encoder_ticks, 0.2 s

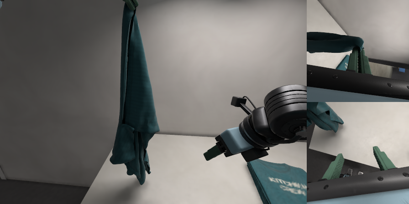R joints 116 50 -84 124 -94 77 -129, 432 -149 1214, 47 26 -84, 44 -90 -3, 70. L joints 142 11 -67 40 -94 89 -108, 550 115 1617, 74 -33 -58, 25 -66 70, 4. Torso joints 514. Base. Head 6 20. Camera 110 10 1480, 93 9 -34, 10 -99 0
3367,2620,1087,3456,981,2919,579,70,3668,2176,1284,2499,979,3056,815,4,514,0,0,2048,2114,2276

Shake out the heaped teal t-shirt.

3333,2644,1081,3490,921,2868,569,70,3669,2174,1282,2494,984,3080,888,0,514,0,0,2048,2114,2277
